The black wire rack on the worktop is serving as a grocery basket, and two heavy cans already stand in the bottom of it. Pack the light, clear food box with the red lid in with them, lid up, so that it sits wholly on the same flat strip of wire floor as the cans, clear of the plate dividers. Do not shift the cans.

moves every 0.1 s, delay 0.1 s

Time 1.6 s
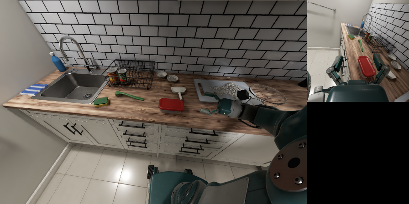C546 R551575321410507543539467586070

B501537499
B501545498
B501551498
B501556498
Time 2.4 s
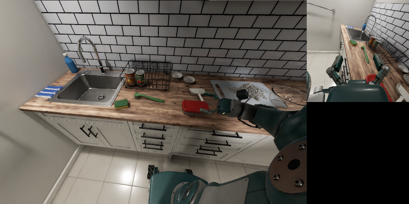C546 R550575321410508543539467586070

B502570497
B501569498
B501567498
B501564497
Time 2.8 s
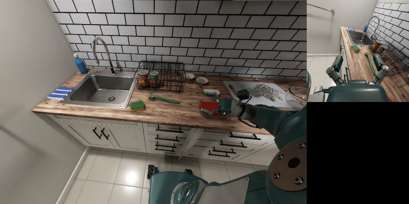C546 R551575321410508543539467586070

B501560498
B501554498
B501548498
B501540499
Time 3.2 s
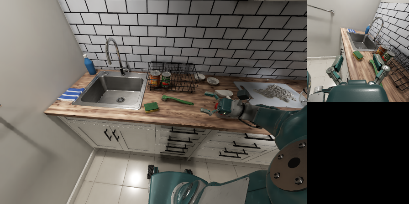C546 R551575321410508543539466586070

B501532499
B501524499
B500515499
hold
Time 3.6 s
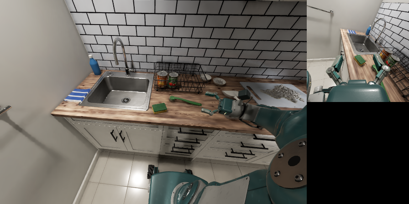C546 R552575321410508543539466586070

hold
hold
hold
hold
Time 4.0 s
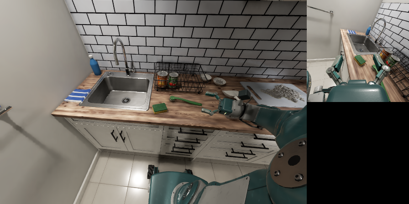C546 R552575321410508543539467586070

hold
hold
hold
hold
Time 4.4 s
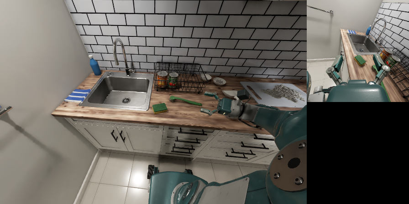C546 R551575321410508543539466586070

R508500505498500499500
R518501513495500497500
R529503520493500495500
R537506525491500494500
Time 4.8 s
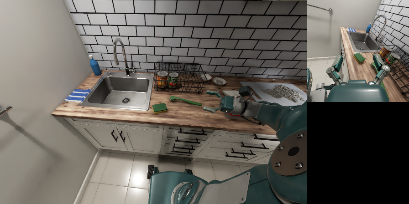C546 R556576325410513543538470588070

R543509528490501494500
R545511529489501493462
R545513527489502493500
R545515526489503493500
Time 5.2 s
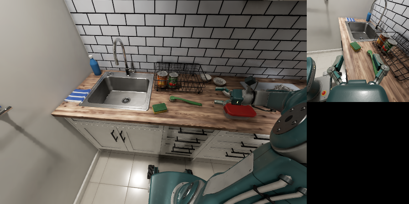C546 R575580337413528540536480591063

R546517525490503492500
R546519524490504492500
R546520522490505492500
R546521520490505492500
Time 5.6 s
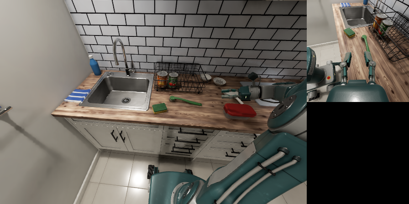C546 R595588347419543539538491592032

R545523519490505492500
R545525517490506492500
R545526516491507492500
R544526514491507492500
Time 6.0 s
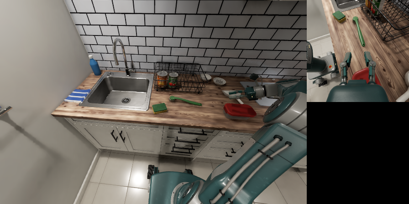C546 R615599355427558537545500589032

R542526512492507492500
R537523509493506492500
R528518506495505494500
R518512504496504496500
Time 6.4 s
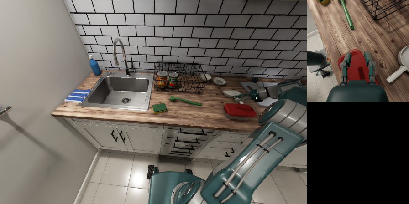C546 R632610360437569535553505585032

R508505501
hold
hold
hold
hold
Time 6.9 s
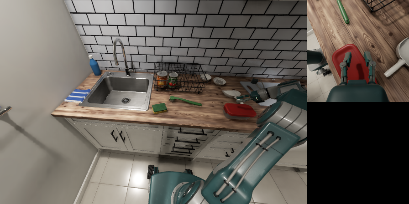C546 R636612361440572535555506583032

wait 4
R498497499
R497496498
hold
R499498499
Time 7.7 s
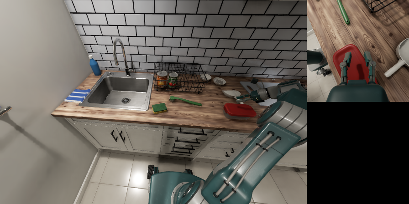C546 R635612361440572535555506583032

hold
hold
R502498497500503500500
R506498495500506500500
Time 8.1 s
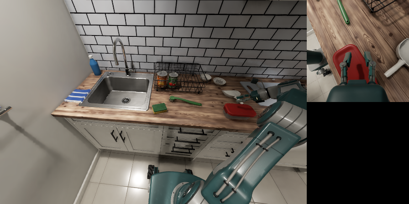C546 R635612361440572536556506583032

R509497494500509500500
R511497494500512499500
R511498493500514499500
R510498494500515500500
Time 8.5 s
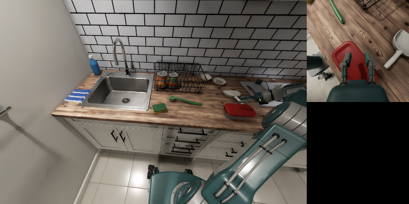C546 R640612359446572544568505573032

R510497494500515500500
R510497494500515500500
R509497494500515499500
R508498495500515499500
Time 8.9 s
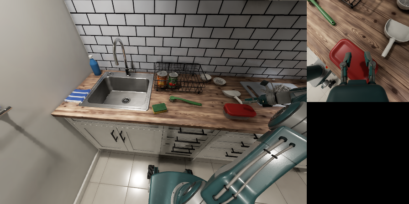C546 R644612356457572555582506557032

R508498495500515500500
R508497495500514500500
R509497494500514499500
R509497494500515499500
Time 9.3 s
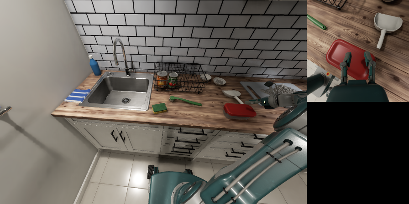C546 R648611355470572563592505538032

R508498494500515500500
R508497494500515500500
R510498494500515500500
R510497494500514500500
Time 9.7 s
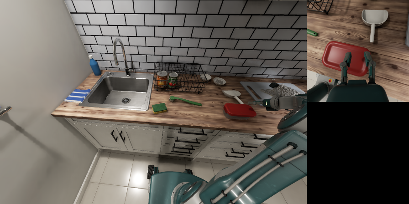C546 R653611352485572568599505516032

R511498493500514500500
R512497492500514499500
R510497493500512499500
R507497495500508500500
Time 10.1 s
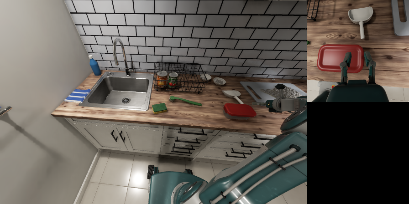C546 R658611350499572570600505496032

R504498496500505500500
hold
R499498499
hold
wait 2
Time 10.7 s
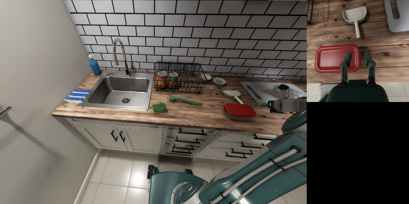C546 R660611349504572569599505489032

hold
R499506502500499500500
R500515504
R500519505
R500517504
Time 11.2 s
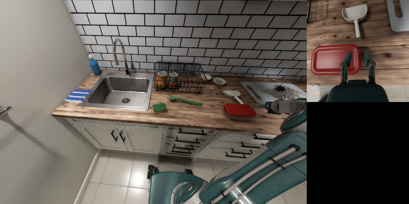C546 R660616350503572569599505490032

R499513503
R499510500
R499506499
R499506499
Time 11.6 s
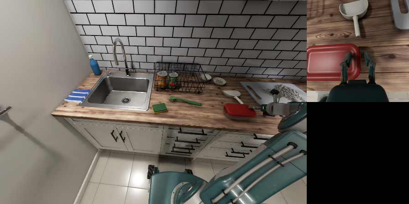C546 R660622351503572569599505490032

R499503499
hold
R499501499500500500468
hold
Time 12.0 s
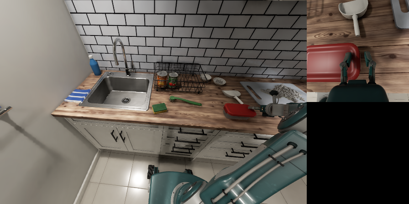C546 R660623352503572570599505490032

hold
hold
hold
hold
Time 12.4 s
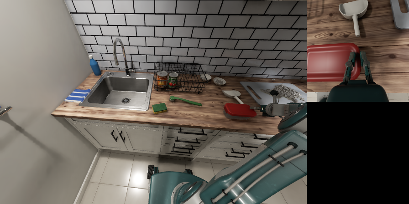C546 R660622352503571570599505490011

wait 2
R499496499
R499488499
R499475500
R497465501500501500500
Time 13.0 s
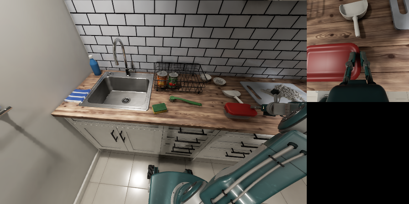C546 R660620351503572569599505490011

R491457504500502500500
R484455508500503501500
R474461514500504501500
R465470520500504500500
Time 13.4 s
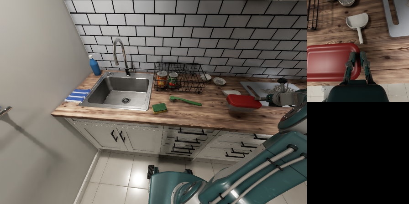C546 R656603354506572569599505486011

R460477523500504500500
R458482523500504500500
R457485524500504500500
R457485525500504501500
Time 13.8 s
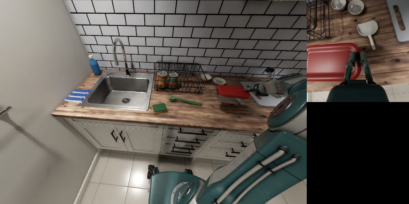C546 R639594365510572569598505480011

R457485524500504501500
R458485524500503500500
R461486522500503500500
R466488519500502501500
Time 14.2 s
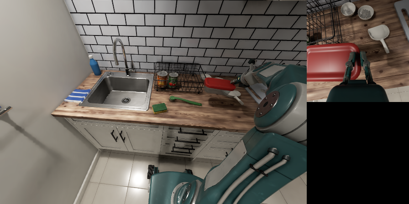C546 R621589376514572568597505475011

R474490514
R483493508500501501500
R492495503
hold
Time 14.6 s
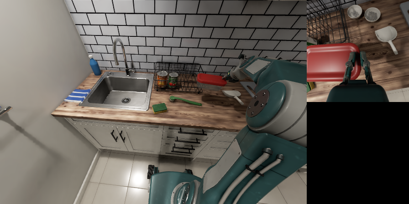C546 R612586382515573567596506472011

hold
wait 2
R500499499
R501499499
hold
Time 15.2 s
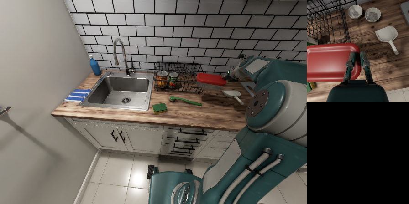C546 R612586382515573567596506472011

hold
hold
R496498507
R492498517500499500500
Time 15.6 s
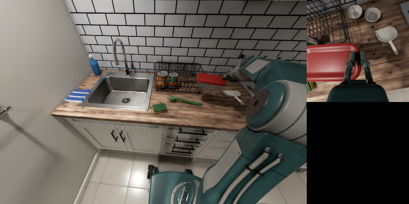C546 R612586382515573567596506472011

R488499529500497500500
R485498537501495500500
R482498543501494500500
R481497545501494500500
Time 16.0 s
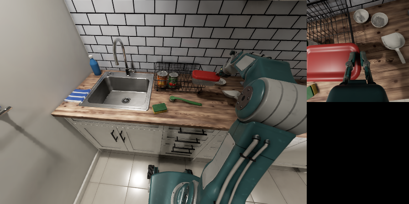C546 R607586396512573568597505477011

R481498547501494500500
R481498546501494500500
R482498542501494500500
R484497537501495501500
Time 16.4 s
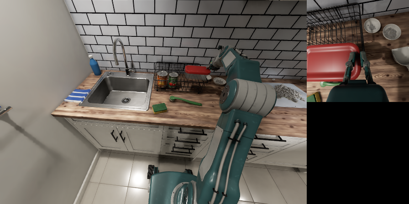C546 R599586416506573569599505486011

R489498527
R492498518500499500500
R496497508
hold
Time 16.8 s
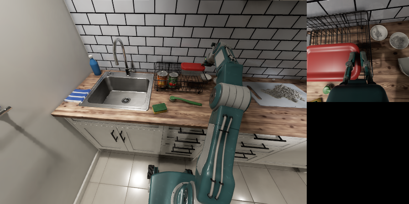C546 R595585427504573569599505489011

hold
hold
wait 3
R504506497
R508515497
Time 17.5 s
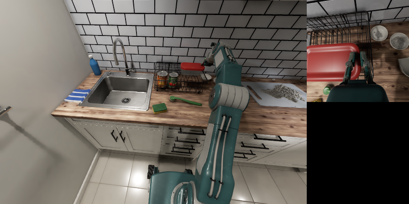C546 R595585428504573569599505489011

R508525497
R505532497
R503536497
R501536498
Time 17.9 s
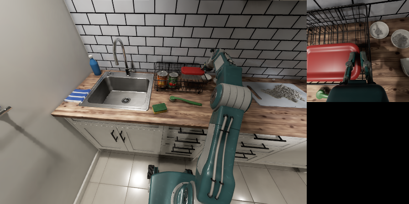C546 R597596427504573569599505490011

R500533498
R500528498
R500519499
R500512499
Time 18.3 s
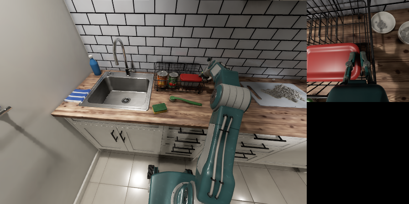C546 R598611427503572569599505490011

R499508498
R500506499
R500502499
hold
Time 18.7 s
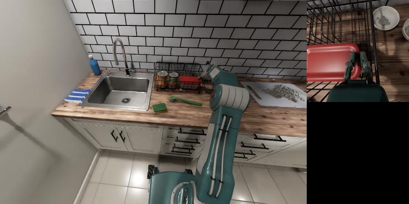C546 R598616427503572569599505490011

hold
R500501499500500500510
hold
hold
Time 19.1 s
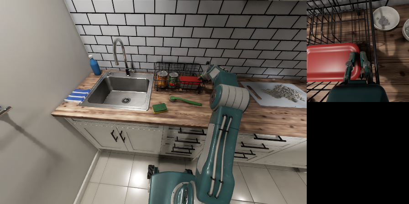C546 R598616427503572569599505490012

hold
R499499499
R499493499
R499485499
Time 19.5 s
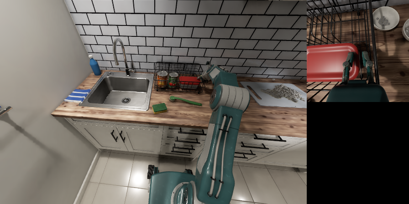C546 R598616427503572569599505490021

R500474499
R500466497
R499460490
R499458481500500500540
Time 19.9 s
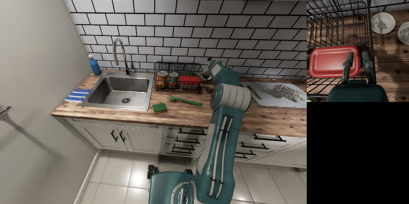C546 R597607427503572569599505490021

R498464470500500500540
R497472462500500500540
R496477461500500500535
R497482466
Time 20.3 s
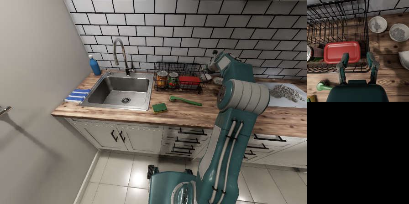C546 R596592415504572569599505490052

R498487474
R499491482
R499495491
hold
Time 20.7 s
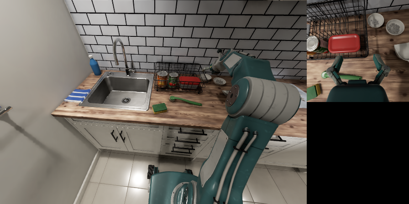C546 R595587404504572569599505490070

hold
hold
hold
hold
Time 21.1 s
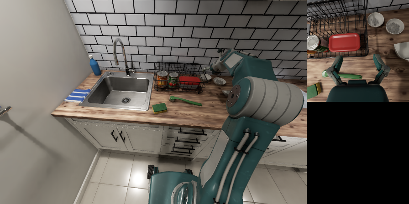C546 R595586403503572569599505490070

hold
hold
hold
hold
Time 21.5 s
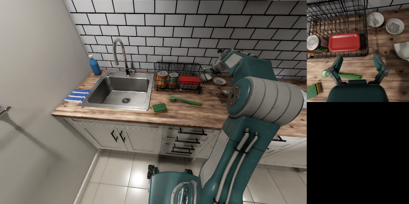C546 R595586403503572569599505490070

done
